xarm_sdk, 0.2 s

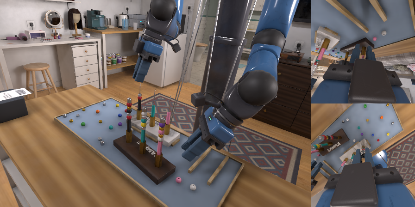R 455 -67 196, 24 -18 -95, -44 -90 6, 14. L 529 192 80, 30 -43 -85, 82 57 1, 22. Base. Camera 892 354 404, -71 -55 -45, -64 77 7
right.set_servo_cartesian([454.8, -67.1, 195.9, 176.5, -17.2, -25.0])
right.set_gripper_position(128)
left.set_servo_cartesian([528.8, 192.4, 79.8, 179.7, 31.6, 124.5])
left.set_gripper_position(202)
base.move(0.0, 0.0, 0.0)

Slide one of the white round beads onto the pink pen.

right.set_servo_cartesian([454.9, -67.1, 193.3, 176.6, -17.1, -24.9])
right.set_gripper_position(102)
left.set_servo_cartesian([549.5, 214.7, 68.3, 179.9, 22.1, 124.1])
base.move(0.0, 0.1, 0.0)
